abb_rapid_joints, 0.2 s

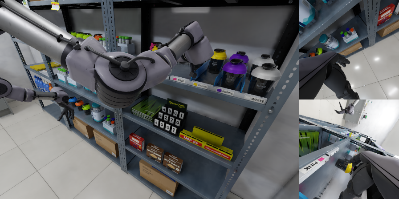R joints 20 57 85 114 -59 -138, 611 -472 1365, 94 10 -31, -12 99 -3, 96, tips 15 -12 123, 26 105 124, 5 106 125, -16 106 122, -40 102 103. L joints 0 -3 63 -11 -56 14, 330 263 858, -50 0 -87, -85 -18 49, 96, tips 15 12 123, 26 -105 124, 5 -106 125, -16 -106 122, -40 -102 103. Torso joints 762. Base. Camera -61 -695 1529, 75 43 -50, 51 -86 3
T_ROB_R: MoveAbsJ [20.4,57.0,84.5,114.4,-59.1,-138.4], vmax, fine, tool0;
T_ROB_R: g_MoveTo 96.0;
T_ROB_R: Set_thumb [14.6,-12.2,122.9];
T_ROB_R: Set_index [25.9,105.3,124.2];
T_ROB_R: Set_middle [5.0,106.1,125.1];
T_ROB_R: Set_ring [-16.1,106.3,121.7];
T_ROB_R: Set_little [-39.6,101.6,103.5];
T_ROB_L: MoveAbsJ [-0.2,-3.0,62.9,-11.2,-56.3,14.1], vmax, fine, tool0;
T_ROB_L: g_MoveTo 96.0;
T_ROB_L: Set_thumb [15.0,12.0,123.1];
T_ROB_L: Set_index [25.9,-105.4,124.4];
T_ROB_L: Set_middle [5.0,-106.2,125.3];
T_ROB_L: Set_ring [-16.1,-106.4,121.7];
T_ROB_L: Set_little [-39.7,-102.0,103.2];
Set_torso [761.8];
Set_base [0.0,0.0,0.0];

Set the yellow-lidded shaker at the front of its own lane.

T_ROB_R: MoveAbsJ [20.7,56.8,84.3,114.3,-59.3,-138.4], vmax, fine, tool0;
T_ROB_R: Set_thumb [14.7,-11.9,123.4];
T_ROB_R: Set_index [25.5,105.4,124.2];
T_ROB_R: Set_middle [5.0,105.9,125.0];
T_ROB_R: Set_ring [-16.4,105.9,121.6];
T_ROB_R: Set_little [-39.3,101.9,103.3];
T_ROB_L: MoveAbsJ [0.0,-3.0,62.7,-11.2,-56.3,14.1], vmax, fine, tool0;
Set_base [1.9,-1.2,0.0];
